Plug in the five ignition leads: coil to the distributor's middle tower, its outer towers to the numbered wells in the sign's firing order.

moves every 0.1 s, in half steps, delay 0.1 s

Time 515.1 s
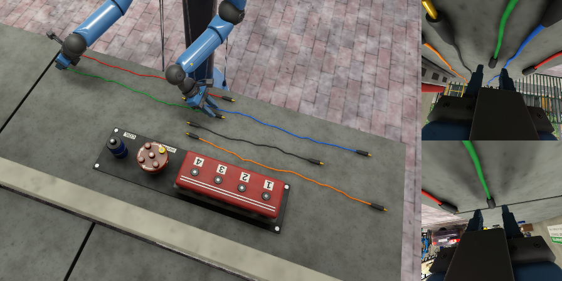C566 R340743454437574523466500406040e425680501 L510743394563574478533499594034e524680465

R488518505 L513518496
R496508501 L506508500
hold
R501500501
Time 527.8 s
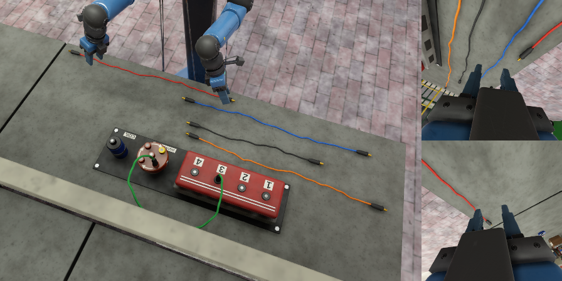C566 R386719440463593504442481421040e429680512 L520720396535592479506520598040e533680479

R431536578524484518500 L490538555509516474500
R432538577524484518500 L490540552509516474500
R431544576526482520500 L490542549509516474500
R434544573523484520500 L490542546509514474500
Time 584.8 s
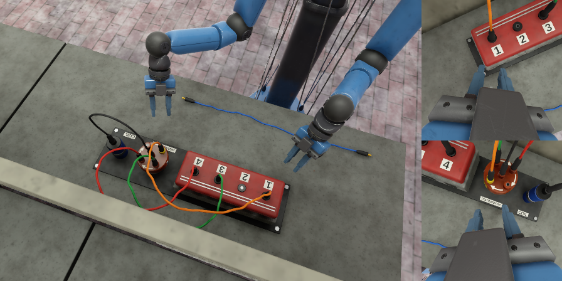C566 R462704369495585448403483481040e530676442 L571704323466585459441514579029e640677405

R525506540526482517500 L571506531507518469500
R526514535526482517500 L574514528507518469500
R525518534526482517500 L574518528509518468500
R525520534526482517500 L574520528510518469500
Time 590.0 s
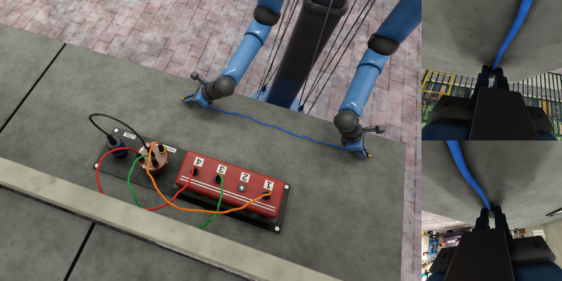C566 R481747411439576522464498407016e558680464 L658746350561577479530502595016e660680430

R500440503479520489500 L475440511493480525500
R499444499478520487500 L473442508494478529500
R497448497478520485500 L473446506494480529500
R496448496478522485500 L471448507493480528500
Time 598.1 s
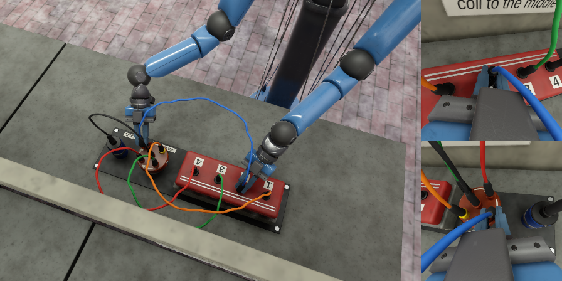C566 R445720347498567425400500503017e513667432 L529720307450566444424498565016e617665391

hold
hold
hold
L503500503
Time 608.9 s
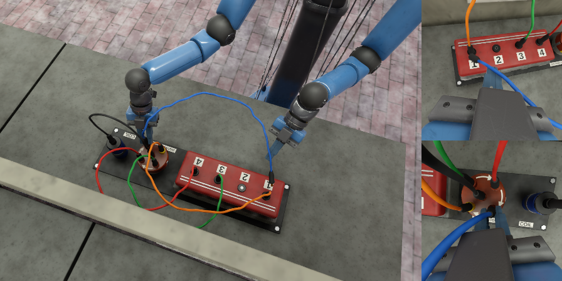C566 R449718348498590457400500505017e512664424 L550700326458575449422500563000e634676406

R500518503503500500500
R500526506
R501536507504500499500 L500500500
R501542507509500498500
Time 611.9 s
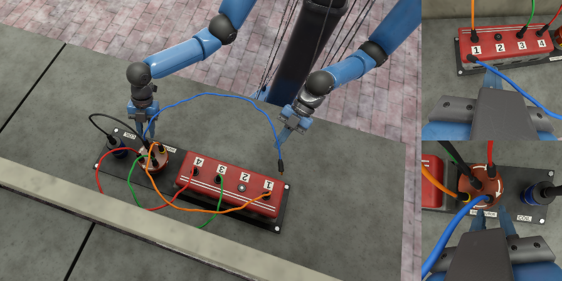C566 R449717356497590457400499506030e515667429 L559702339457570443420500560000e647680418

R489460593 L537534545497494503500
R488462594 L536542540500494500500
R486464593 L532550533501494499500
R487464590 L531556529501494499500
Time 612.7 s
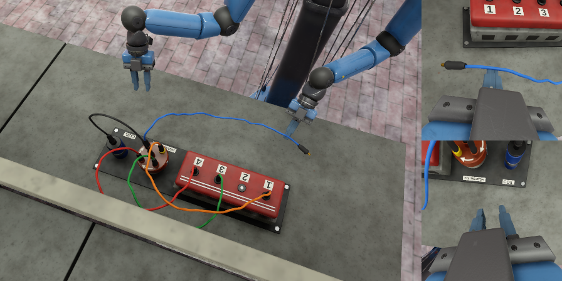C566 R444701393497590456400499506030e518672444 L574723355462570439415499552000e666680430

R498496513 L524554524509496495500
L519552524513496494500
L512550522516498491500
L507548520518500490500
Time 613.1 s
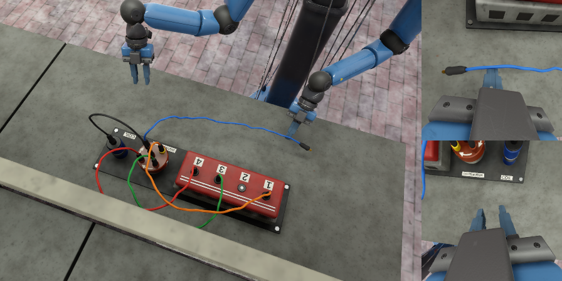C566 R444699397497590457400499505030e517672445 L580735360467575443413500550000e669679431

L507548520519500488500
L509544522521500487500
L516528521523504487500
L523514522526508484500
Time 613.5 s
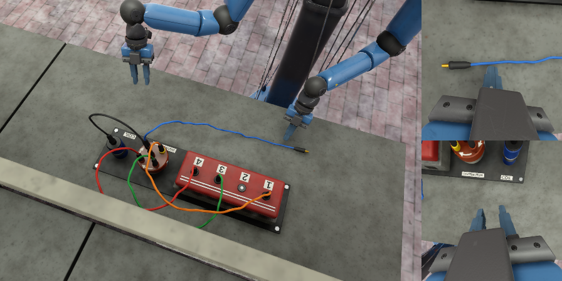C566 R443699397497590457400499505030e517672445 L581746365474585454413500550000e665680429

L527504524529510482500
L528498526528510480500
L530496524528510480500
L528494523528512480540
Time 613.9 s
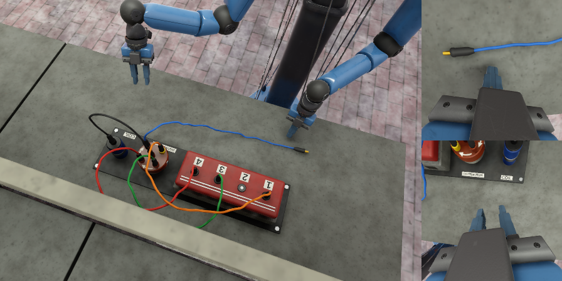C566 R444699397497590457400499505030e517672445 L586747369482594472416500555000e663680429

L530488519527516482500
L532478512524520481500
L530466503517526482500
L529458496512532486500
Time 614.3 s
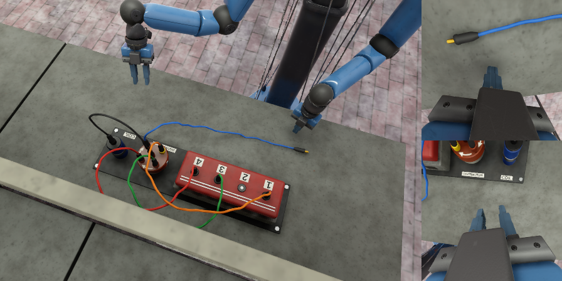C566 R443699397497590457400499505030e517672445 L593745374494600493423500564000e659680426

L529456496511534488500
L527456494509532486500
L524462494508526488500
L520470495508522491500
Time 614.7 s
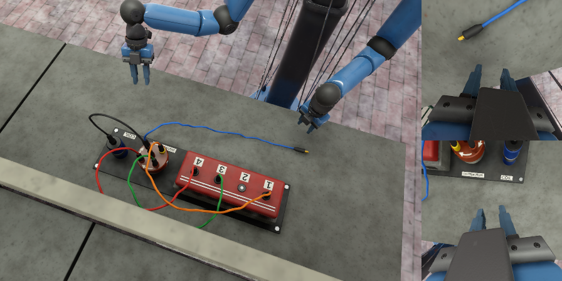C566 R444699397497590457400499505030e517672445 L600735373506600503443501582040e656680424

L513480496505516493500
L507488499502510496500
L503494500501504499500
hold
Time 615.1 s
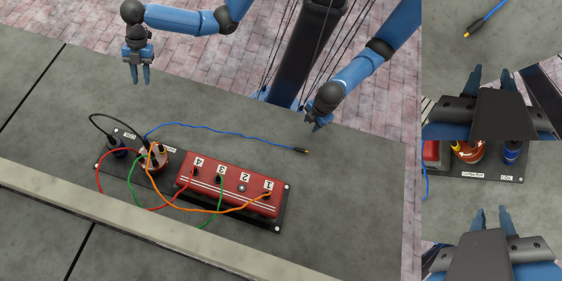C566 R443699397497590457400499505030e517672445 L603730372512599506454500589040e655680423

hold
hold
B500497500
B500488500
B500476500
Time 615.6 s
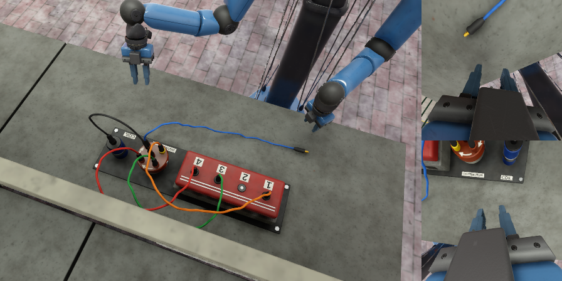C566 R443699397497590457400499505030e517672446 L603730373512599506454500589040e654680423

B500466500
B500460500
B500459500
B500464500
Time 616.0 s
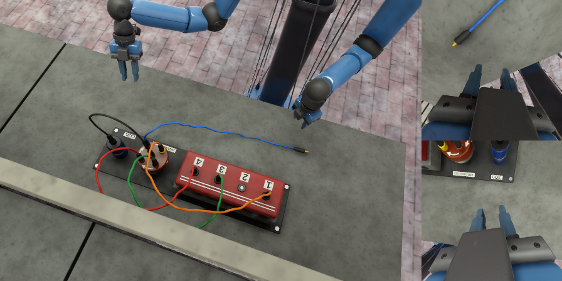C566 R434699400497590457400499505030e504672450 L593730376511599506454499589040e641680427

B500473500
B500486500
hold
hold
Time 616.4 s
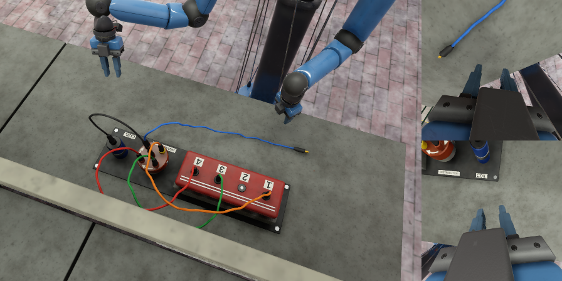C566 R417700406498590457400500505030e492672454 L577730381512599506454500589040e629680431

hold
hold
hold
hold
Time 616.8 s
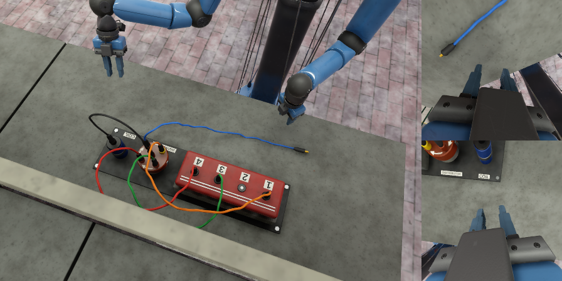C566 R420699404497590457400499505030e493672453 L579730380511599506454500589040e630680431

R499500501
hold
hold
hold
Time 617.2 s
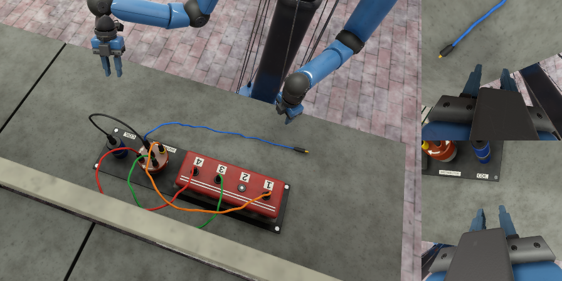C566 R418699405497590457400500505030e492672453 L578730381512599506454500589040e630680431

L500500497499502499500
L500500494499506496500
L505502488499512493500
L508504482498516491500
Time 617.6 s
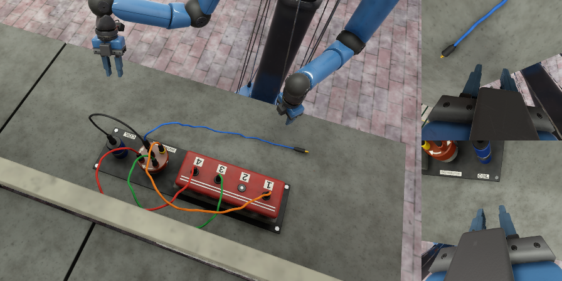C566 R419699405497590457400499505030e493672453 L579730380513599506455501590040e629680430

L511506477496522487500
L514508471497526484500
L513506470498528483500
L513506470498528480500
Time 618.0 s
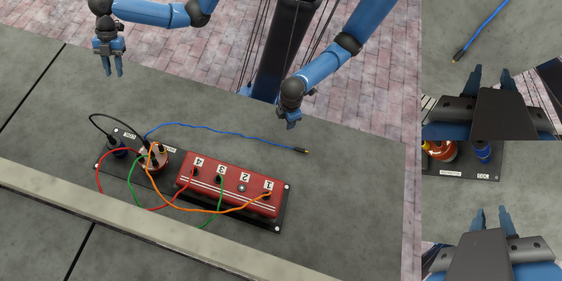C566 R419699405497590457400499505030e492672453 L581731374523597501472506596040e626680428

L512506471500528479500
L512506471500526479500
L512506471501526477500
L511506474503524476500
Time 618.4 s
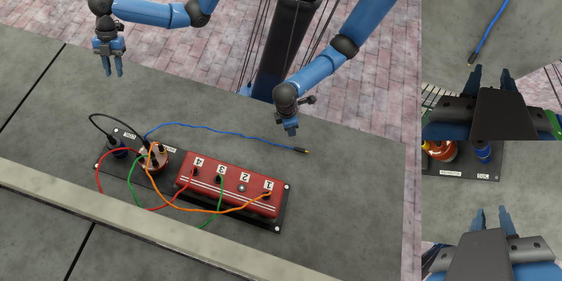C566 R419699405497590457400499505030e493672453 L583733369536593495491509599040e622680424

L511508474503524476500
L510508475503524476500
L508508476501524477500
L508510479503522479500
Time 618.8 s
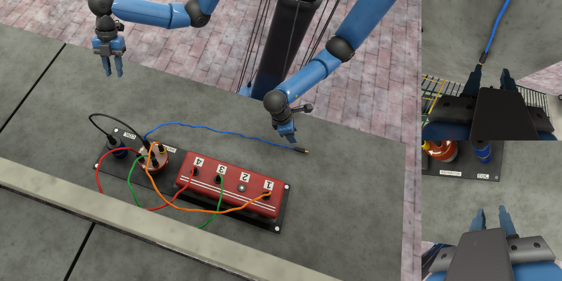C566 R419699405497590457400499505030e493672453 L586735362552584487514506599040e617678420

L508510482502520482500
L506508486502516485500
L503504492501510489500
L502502496500506494500
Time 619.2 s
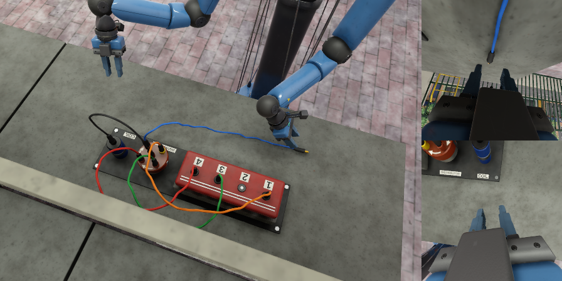C566 R419699405497590457400499505030e493672453 L588737358562576480529501596040e613677418

L503502497
hold
L500500500
hold
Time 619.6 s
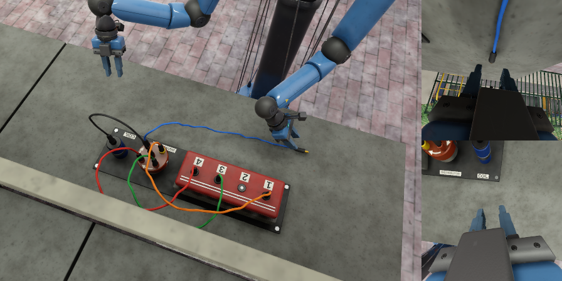C566 R419699405497590457400499505030e493672453 L588737357563574479532500595040e613677418

hold
hold
hold
L499500501
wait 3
L507504499
L513512496
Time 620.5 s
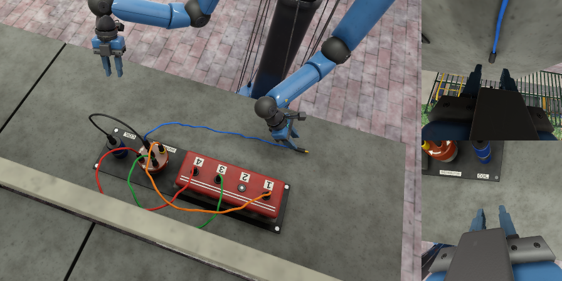C566 R419699405497590457400499505030e493672453 L588737357563575479532500595040e612677417

L523522493
L532532490499498499500
L535540491
L529540490
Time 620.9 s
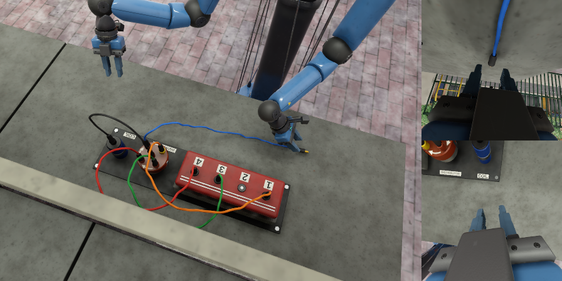C566 R419699405497590457400499505030e493672453 L591741356563574479532500595040e614678418

L519530494
L510518496
L504508499
hold
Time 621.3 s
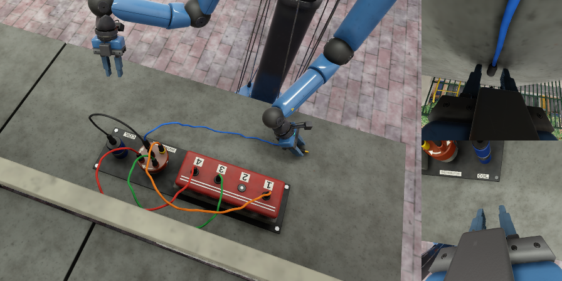C566 R419699405497590457400499505030e493672453 L597749354564574479531500595040e615678417

hold
L500500500500500500460
hold
hold
hold
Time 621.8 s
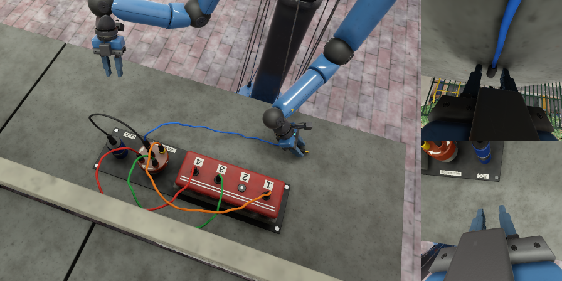C566 R419699405497590457400499505030e493672453 L597750354564574479531500595039e615678417

hold
hold
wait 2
L499490501500500503500
L497476503498498507500
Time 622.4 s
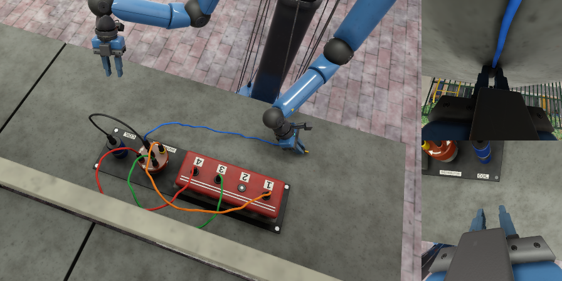C566 R419699405497590457400499505030e493672453 L597749354564574479531500595016e615678417

L496460504497492511500
L495446507495488518500
L494440508494486524500
L492442509493482528500
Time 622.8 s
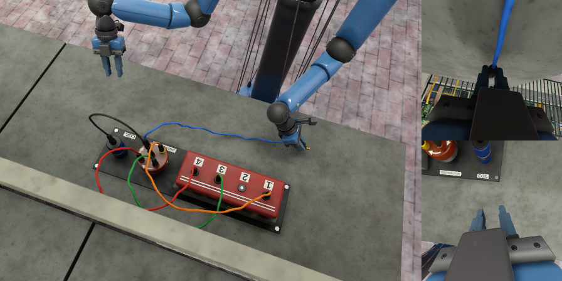C566 R419699405497590457400499505030e493672453 L596741355558579480526505596016e619679421

L492444509491480529500
L492446509491480529500
L490446509491480529500
L489446512494480529500
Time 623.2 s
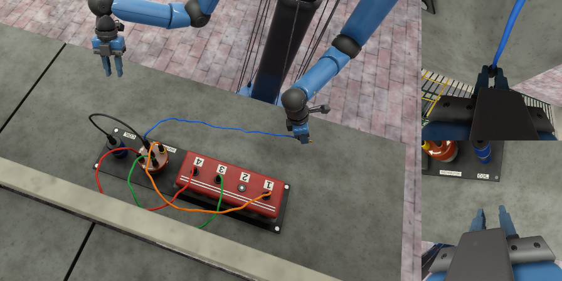C566 R419699405497590457400499505030e493672453 L594728357541589482510516598016e625680426

L488448511494480529500
L488450511493480531500
L482450510493480531500
L479450513493480531500
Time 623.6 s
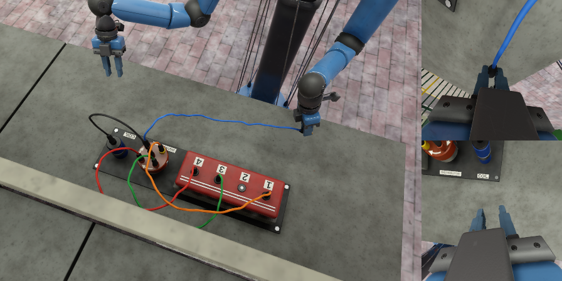C566 R419699405497590457400499505030e492672453 L592718359525595482493520598016e629680429

L477452513491480529500
L474454513491480529500
L471456515493480531500
L468458515493480531500
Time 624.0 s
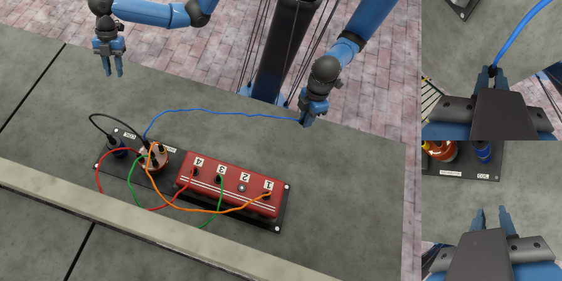C566 R419699405497590457400499505030e493672453 L586706362503597477470522593016e631680432

L465460515493480531500
L462462518494480529500
L458462519494480529500
L457462517493480531500
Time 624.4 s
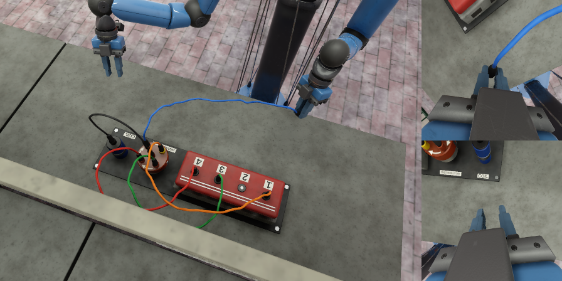C566 R419699405497590457400499505030e493672453 L580698365486595472453519586016e634680435

L454464517493478531500
L452464516493478531500
L449466506491480532500
L445470487490482531500
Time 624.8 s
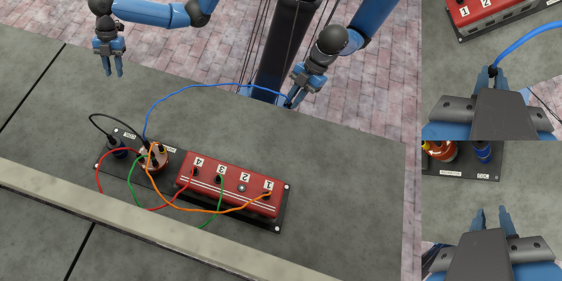C566 R419699405497590457400499505030e493672453 L570689369471588463436510576016e637680437

L440478457489484526500
L439488429487488522500
L444496411488492516500
L450504402488496511500
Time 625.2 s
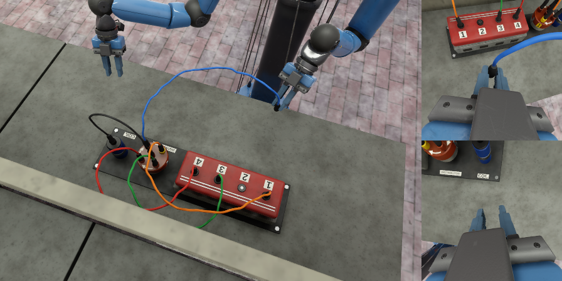C566 R419699405497590457400499505030e493672453 L555684361457576451425500566016e633680434

L456508400488498508500
L457512401488498505500
L460518404488498505500
L461526406490498507500
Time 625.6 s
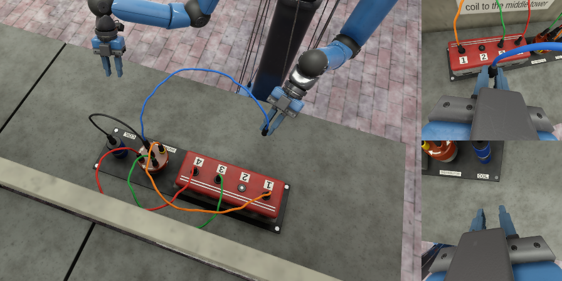C566 R419699405497590457400499505030e493672453 L544685340454569444423500564016e623680424

L464538412491498505500
L465548419493500504500
L471562429
L479572441499500501500
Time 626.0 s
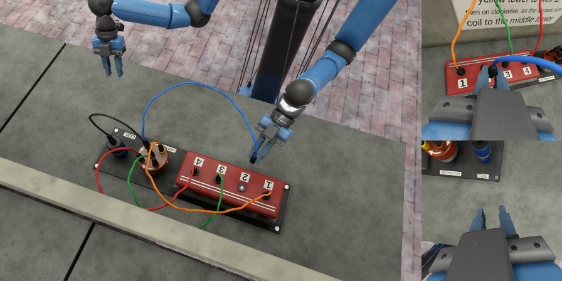C566 R419699405497590457400499505030e493672453 L535694320451563439422501563016e615677414

L487574458
L492566473
L497548484
L500530492501500499500
